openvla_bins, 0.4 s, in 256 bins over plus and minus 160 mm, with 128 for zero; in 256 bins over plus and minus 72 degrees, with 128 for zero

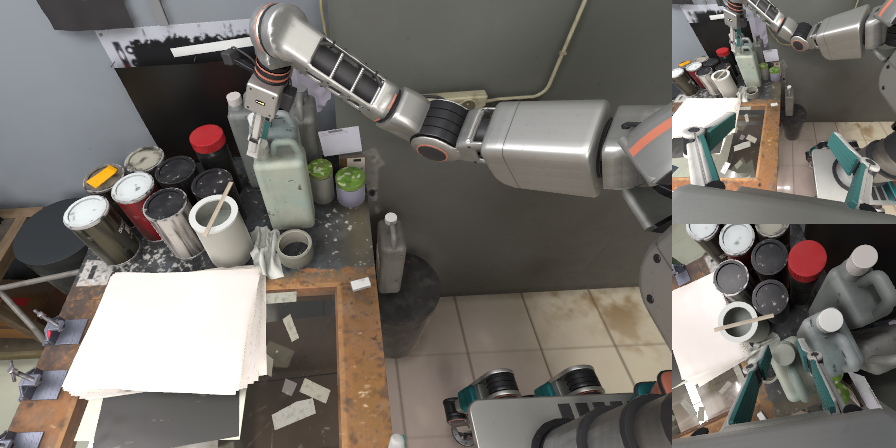R -171 -182 839, -30 51 80, 22 -78 58, 46. L 130 207 343, -2 -30 96, 99 15 6, 144. Camera 828, -6 -61 -79

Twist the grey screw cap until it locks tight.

128 128 128 124 85 74 81 128 128 128 128 128 128 255
